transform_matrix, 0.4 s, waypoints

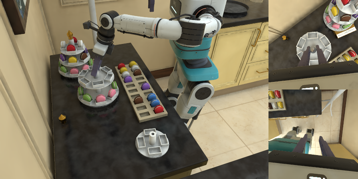R 240 -179 249, 0 0 -100, 0 -100 0, 50. L 569 303 146, 33 -9 -94, -28 -96 0, 25. Base. Camera 472 1120 707, -7 -76 -64, -99 10 -1
right matrix: 1.000 0.000 0.001 0.240 0.000 -1.000 0.003 -0.179 0.001 -0.003 -1.000 0.249; gripper: 0.050
left matrix: 0.903 -0.276 0.331 0.569 -0.259 -0.961 -0.093 0.303 0.343 -0.002 -0.939 0.146; gripper: 0.025
base: 0.000 0.000 0.000

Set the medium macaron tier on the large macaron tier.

left matrix: 0.903 -0.276 0.330 0.568 -0.260 -0.961 -0.093 0.303 0.342 -0.002 -0.940 0.118; gripper: 0.000
